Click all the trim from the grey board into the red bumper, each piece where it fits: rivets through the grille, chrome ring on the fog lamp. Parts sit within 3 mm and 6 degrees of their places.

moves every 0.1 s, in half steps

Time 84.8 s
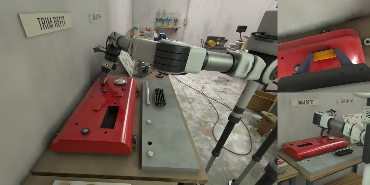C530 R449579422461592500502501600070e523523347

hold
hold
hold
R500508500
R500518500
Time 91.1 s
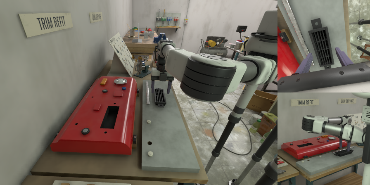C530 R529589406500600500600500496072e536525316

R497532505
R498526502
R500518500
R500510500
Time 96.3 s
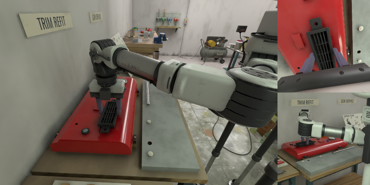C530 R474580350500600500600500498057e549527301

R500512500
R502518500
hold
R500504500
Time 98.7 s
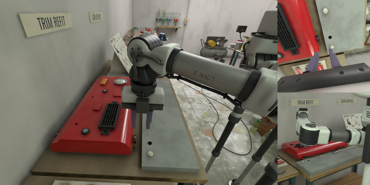C530 R505573325499600500600501498032e583526281

R541564466
R523564482
R509554492
R504540497
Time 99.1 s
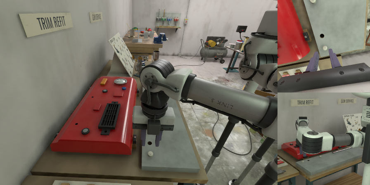C530 R511586320499600500600501498032e591533279

R500526500
R500514500
hold
hold
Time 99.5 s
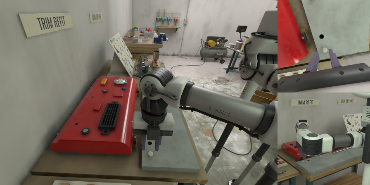C530 R511590320499600500600501498032e591535279

hold
R504514497
R505526495
R503530495
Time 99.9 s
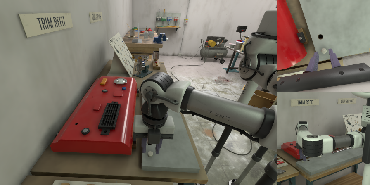C530 R511593319499600500600501498032e592536279

R502526498
R500518500
R500510500
hold
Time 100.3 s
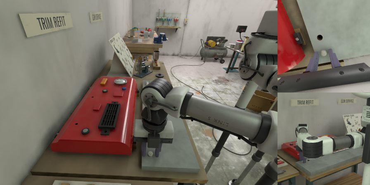C530 R511597319499600500600501498032e592538279

hold
R500500500498500500468
hold
hold
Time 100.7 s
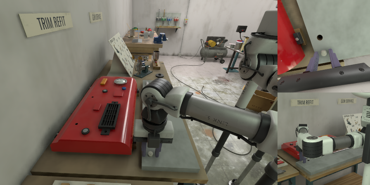C530 R511597319499600499600501498032e592538279

hold
hold
hold
hold
hold
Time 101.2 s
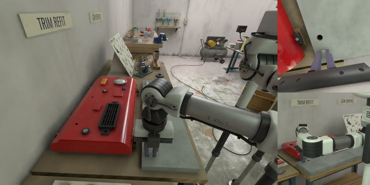C530 R511597319499600499600501498015e592538279

R500482500
R500460500
R494436501
R485420505e479470506
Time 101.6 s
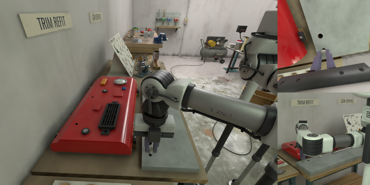C530 R511589319499600499600501498015e592534279

R461418511e457468512
R438426515e438460519
R418448521e420466529
R405468525
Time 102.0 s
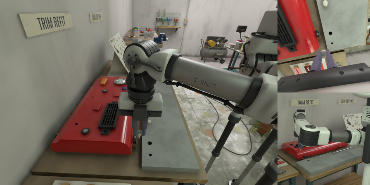C530 R499574322500600499600500498015e579526283

R399486526
R403496526
R418500521
R436504516
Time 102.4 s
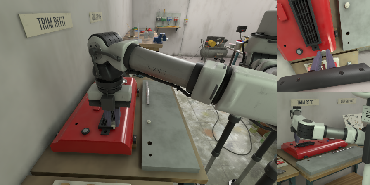C530 R479572327500600500600500498015e561524292

R457512510
R477518506
R490514502
R498508500
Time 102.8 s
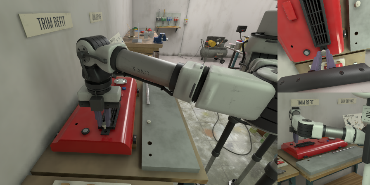C530 R473574329499600499600501498015e556526295

R500504500
hold
hold
hold
R502506500
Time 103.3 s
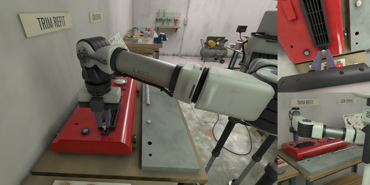C530 R473575329499600499600501498015e556526295

R502512500
R502514500
R502512500
R500508500
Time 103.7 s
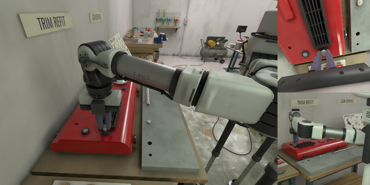C530 R474577329499600499600501498015e557527295

R500508500
R498510500
R500510500
R500506500
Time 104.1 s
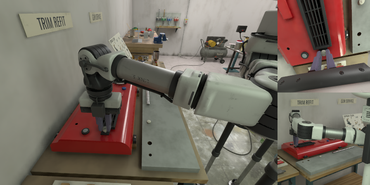C530 R474579329499600499600501498015e557528295

hold
hold
R500510500
R500520500
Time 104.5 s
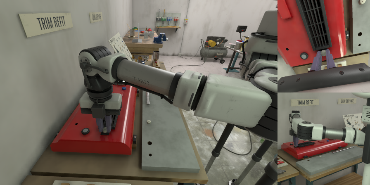C530 R474581329499600499600501498015e557528294

R500526500
R500534500
R500542500
R500546500
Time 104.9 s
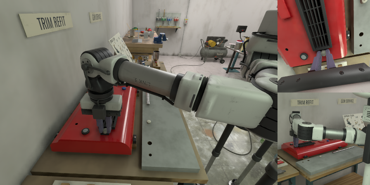C530 R473581329498600499600502498015e557529294

R500548500
hold
hold
hold
R500518500
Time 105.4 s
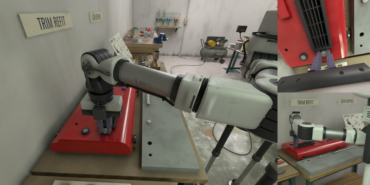C530 R473582329498600499600502498015e557530294

R500498500
R500494500
hold
hold
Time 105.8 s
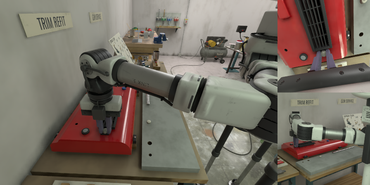C530 R473582329499600499600501498015e557529294

R500500500
R500504500500498500510
R500506500500498500509
hold
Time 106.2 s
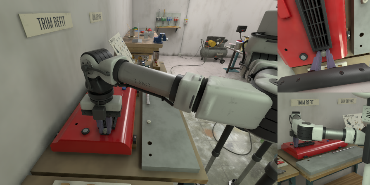C530 R473582329498600499600502498016e557529294

hold
hold
hold
R502502502
R505476503
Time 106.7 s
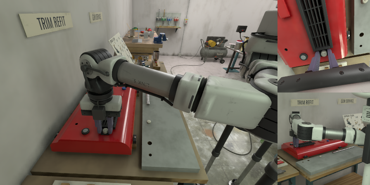C530 R473582329499600499600501499024e557529294

R512450508500500498508
R539454527
R570478550
R586494562e536504475
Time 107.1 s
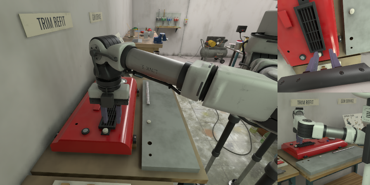C530 R481574335499600499600501498032e560525292

R589498565e531502480
R589502565e527504483
R589508565e524502486
R586522562
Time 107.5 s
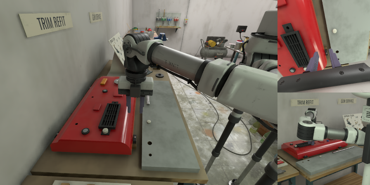C530 R500574348499600499600501498032e566525289

R577540555
R554554539502500498500
R533558523
R516548511
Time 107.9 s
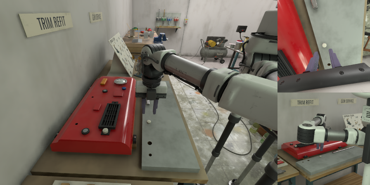C530 R512584357499600499600501499032e568529287

R507536505
R500522500
R498510500
hold
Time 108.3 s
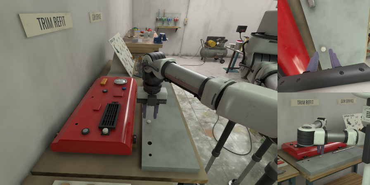C530 R512590358500600499600500499032e568532287

hold
hold
R500514500
R498528500
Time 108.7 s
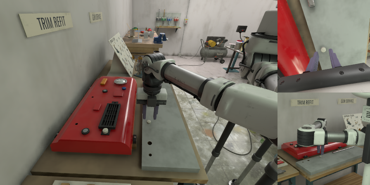C530 R512592358500600499600500498032e568532287

R498532500
R498526500
R500516500
R500508500
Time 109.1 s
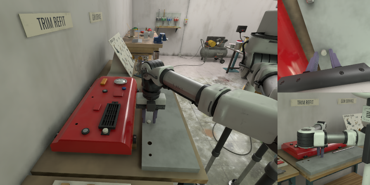C530 R512596358500600499600500498032e567535287

R500504500
hold
R500500500500502500468
hold
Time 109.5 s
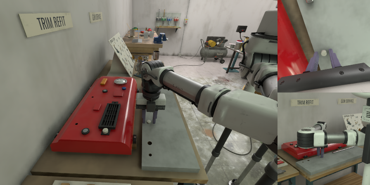C530 R512597358500600499600500498032e567535287

hold
R500502500
hold
hold
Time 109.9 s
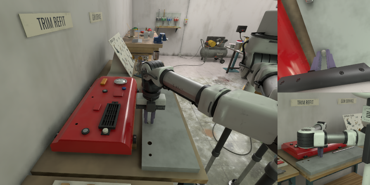C530 R512597358499600499600501498015e567535287

hold
hold
R500484500
R500462500
R494436501
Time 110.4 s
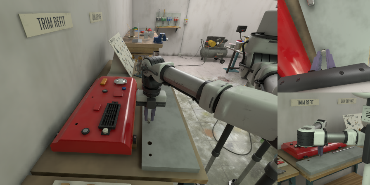C530 R512591358499600499600501498015e568533287

R485420505
R463418511
R442426518e455470530
R421446524
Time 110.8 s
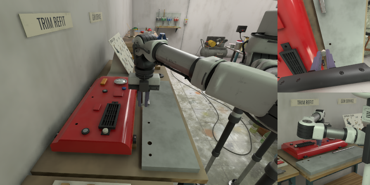C530 R503575361500600499600500498015e562525291

R409468526
R403484528
R405494527
R419500525
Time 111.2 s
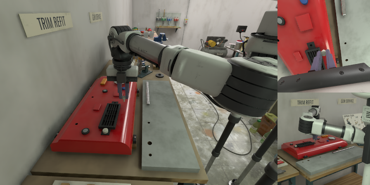C530 R483571366501600500600499498015e548523303

R436504518
R455506512
R471508507
R485508505
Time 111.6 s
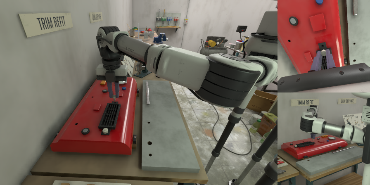C530 R474573369500600500600500497015e542523309

R494506501
hold
hold
hold
R501504508
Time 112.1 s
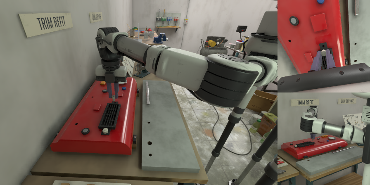C530 R474573369500600500600500498015e541523310

R501508514
R500514512
R501518504
R500518502
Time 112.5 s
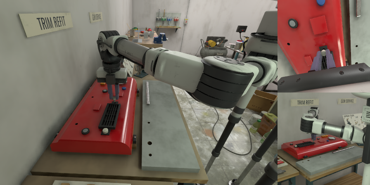C530 R474576371500600499600500498015e540525310

R500512500
R500508500
R500508500
R500510500
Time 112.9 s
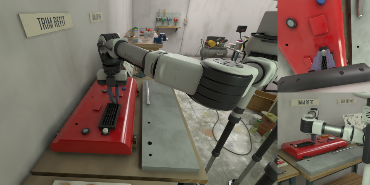C530 R474578371500600500600500498015e540526310

R500510500
R500508500
hold
hold
hold
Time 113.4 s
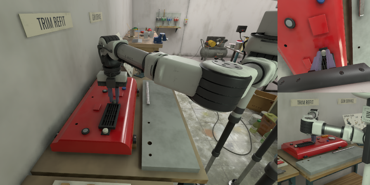C530 R474580371500600500600500498015e540527310

R500508500
R500518500
R500528500
R500534500
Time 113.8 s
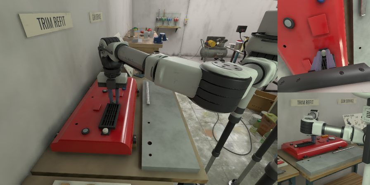C530 R474581371499600500600501498015e540527310

R500542500
R500548500
hold
hold
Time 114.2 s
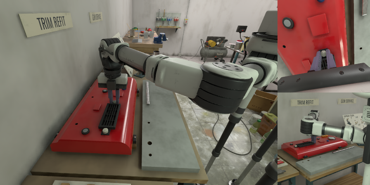C530 R474582371498600500600502498016e540528310

hold
R500518500
R500498500
R500494500
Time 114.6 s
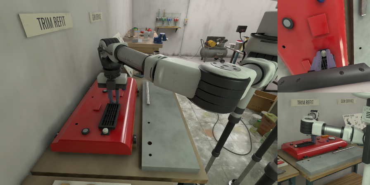C530 R474582371500600499600500498016e540527310

hold
hold
R500500500
R500504500500498500510
R500506500500498500508
